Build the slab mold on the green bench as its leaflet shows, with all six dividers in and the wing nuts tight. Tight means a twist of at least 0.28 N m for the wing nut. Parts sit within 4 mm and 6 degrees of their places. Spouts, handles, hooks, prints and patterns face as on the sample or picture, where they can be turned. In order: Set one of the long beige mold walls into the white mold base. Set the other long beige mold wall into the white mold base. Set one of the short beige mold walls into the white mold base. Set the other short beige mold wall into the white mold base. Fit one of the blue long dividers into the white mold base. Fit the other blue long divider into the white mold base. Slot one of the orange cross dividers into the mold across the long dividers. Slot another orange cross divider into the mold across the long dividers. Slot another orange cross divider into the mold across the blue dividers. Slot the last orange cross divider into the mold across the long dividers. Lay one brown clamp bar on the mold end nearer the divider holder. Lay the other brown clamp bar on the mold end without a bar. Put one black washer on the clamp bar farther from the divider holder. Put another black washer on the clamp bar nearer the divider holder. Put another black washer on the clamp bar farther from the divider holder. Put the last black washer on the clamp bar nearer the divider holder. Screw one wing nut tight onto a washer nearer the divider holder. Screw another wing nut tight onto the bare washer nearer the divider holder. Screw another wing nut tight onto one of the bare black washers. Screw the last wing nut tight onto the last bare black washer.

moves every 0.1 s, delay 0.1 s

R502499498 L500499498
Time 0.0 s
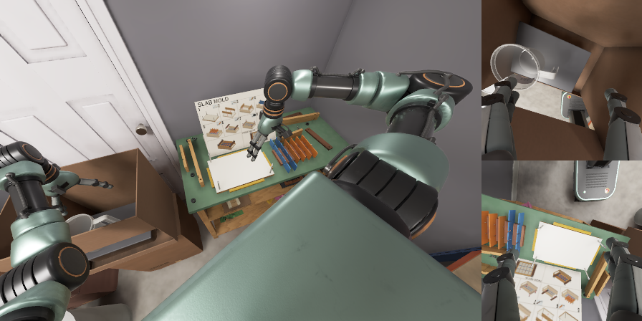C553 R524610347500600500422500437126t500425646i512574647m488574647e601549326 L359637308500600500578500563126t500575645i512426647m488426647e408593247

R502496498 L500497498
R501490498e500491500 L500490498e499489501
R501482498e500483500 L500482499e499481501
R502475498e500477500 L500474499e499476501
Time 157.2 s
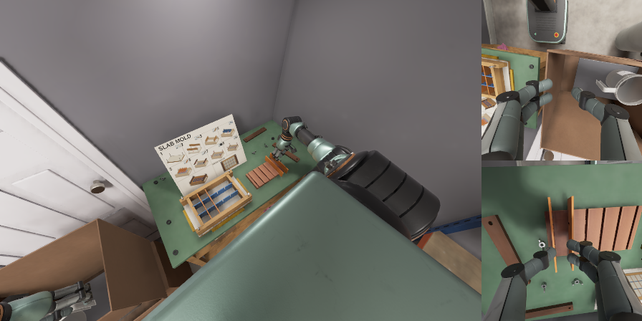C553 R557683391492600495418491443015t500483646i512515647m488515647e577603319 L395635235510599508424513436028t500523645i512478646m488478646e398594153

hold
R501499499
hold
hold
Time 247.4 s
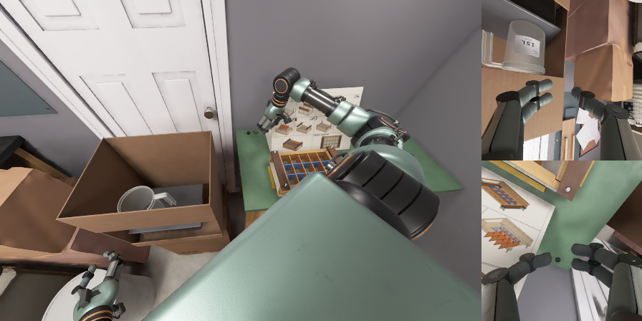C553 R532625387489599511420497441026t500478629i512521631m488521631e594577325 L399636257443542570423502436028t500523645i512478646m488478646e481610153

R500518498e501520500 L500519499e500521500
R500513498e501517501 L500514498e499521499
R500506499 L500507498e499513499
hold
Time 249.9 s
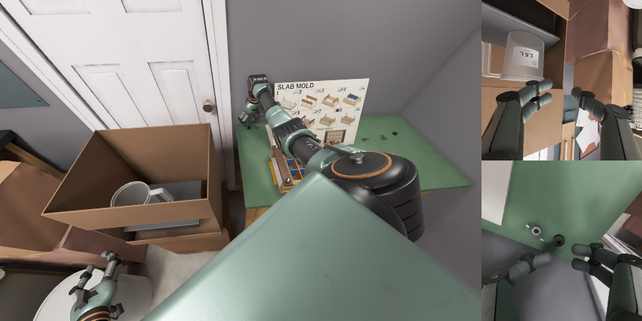C553 R511646422489599510419497441026t500478629i512521631m488521631e540590339 L399635257443542570423502436028t500523645i512478646m488478646e481611152

hold
hold
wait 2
R501498500
hold
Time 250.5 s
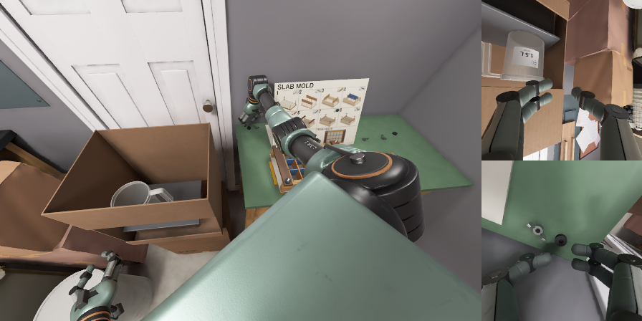C553 R511646422489599511419497441026t500478629i512521631m488521631e539590339 L399635257443542570423502436028t500523645i512478646m488478646e481611152

hold
hold
R500509498
R500518498
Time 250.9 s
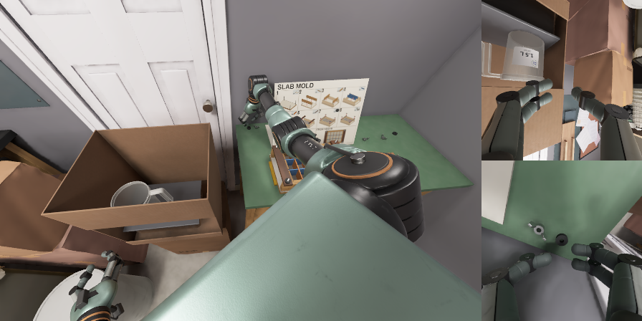C553 R512646423489599511419497441026t500478629i512521631m488521631e539589339 L399635257443542570423502436028t500523645i512478646m488478646e481611152

R500522497
R499519498
R499514498
R500507499
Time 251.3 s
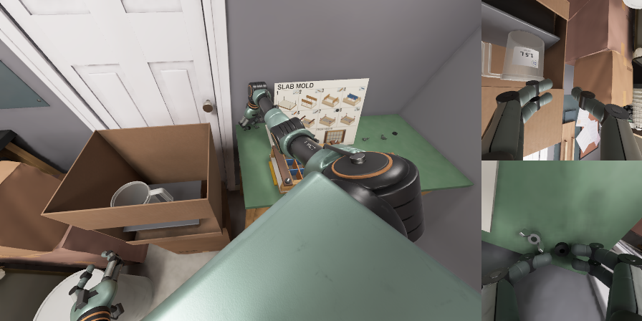C553 R511654422489599511419497441026t500478629i512521631m488521631e538590339 L399635257443542570423502436028t500523645i512478646m488478646e481611152

R501502499
hold
hold
hold
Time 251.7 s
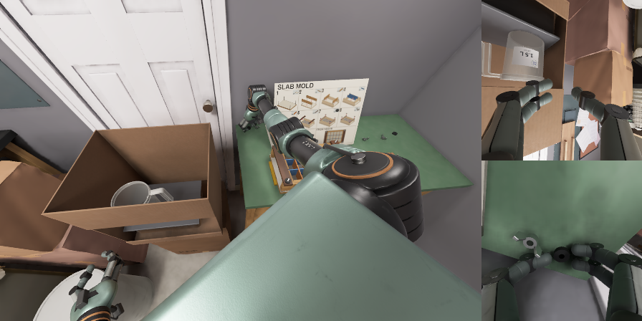C553 R511656423488599511419497441026t500478629i512521630m488521631e537590339 L399635257443542570423502436028t500523645i512478646m488478646e481611153

Rt500506500i500495500m500495499
hold
Rm500495499
Rt500503500i500496500m500495500
Rt500502500i500496501m500495500
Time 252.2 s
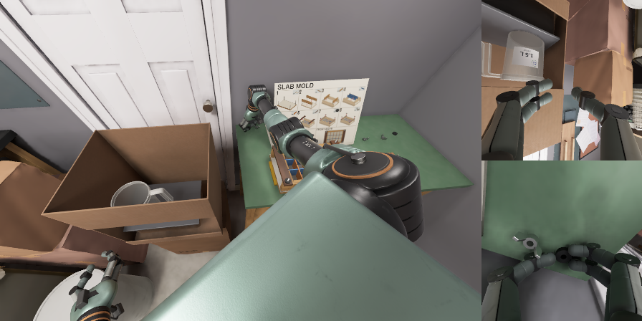C553 R511657423489599511419497441016t500484629i512516630m488516630e537590339 L399635257443542570423502436028t500523645i512478646m488478646e481611153

R500500499t500497500i500501501
Rt500499500i500500501m500500499
Rt500502498i500499499m500500499
Rt500505498i500498499m500499499
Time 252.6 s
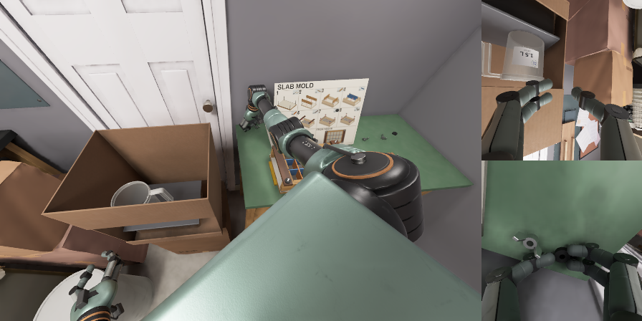C553 R511657423489599511419497441015t500482629i512515630m488513630e537589340 L399635257443542570423502436028t500523645i512478646m488478646e481611153

Rt500505498i500497499m500497499
Ri500496499
Rm500496499
hold
Ri500495499
Rt500504498m500496498
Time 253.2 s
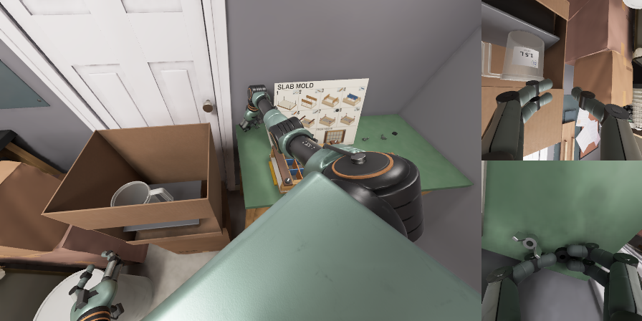C553 R511657423489599511419497441013t500484629i512515630m488513630e537589340 L399635257443542570423502436028t500523645i512478646m488478646e481611153

R501498499 L500498499
R501495499e500496499 L500495499e500495501
R500489499e500489500 L500489499e501489501
R499482499e499482500 L501483499e501483501
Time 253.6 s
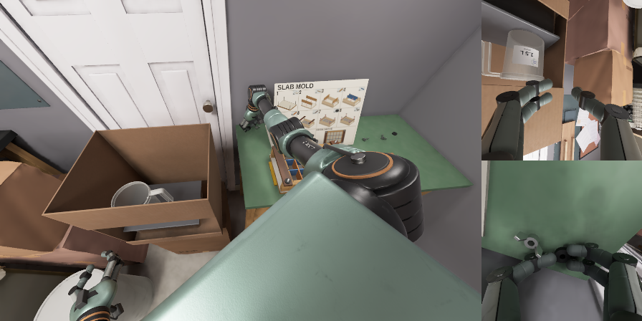C553 R512657422489599511419497441013t500484629i512515631m488513630e537590339 L399635257443542570423502436028t500523645i512478646m488478646e480612152

R500477498e500480500 L500478498e500480501
R500472498e501479500 L500474498e499479500
R500471499e501479500 L500473499e499479500
R500475499e500478500 L500475499e499480501
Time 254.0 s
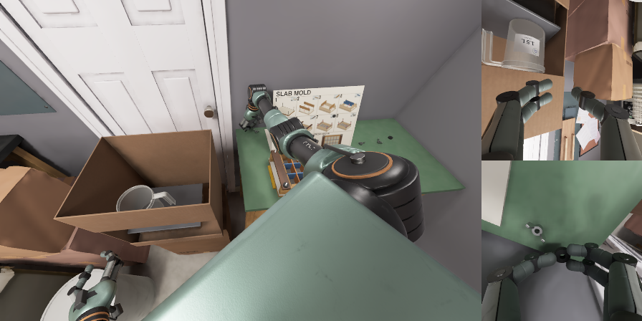C553 R511655422489599511419497441013t500484629i512515631m488513630e538591339 L399634257443542570423502436028t500523645i512478646m488478646e481612152

R500477499e500478500 L500477499e500479501
R500479499e499478500 L500480499e500479501
R500477499e499478500 L500479499e500479501
R500478498e499479500 L500479499e499480501
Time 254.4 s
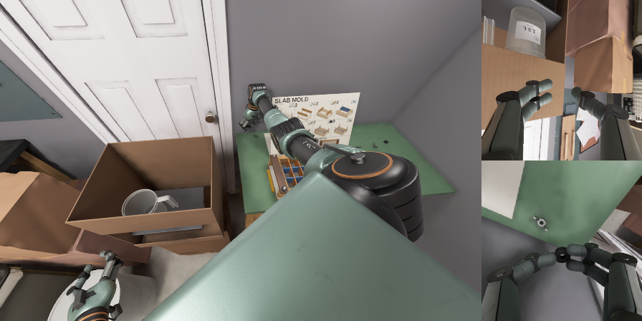C553 R511655423489599511419497441013t500484629i512515631m488513630e538591339 L399633257443542570423502436028t500523645i512478646m488478646e481612152

R500478498e500480500 L500478499e499480500
R500479498e500479500 L500479499e499480500
R500477499e500478500 L500478499e500479500
R500478499e499478500 L500479498e500479500
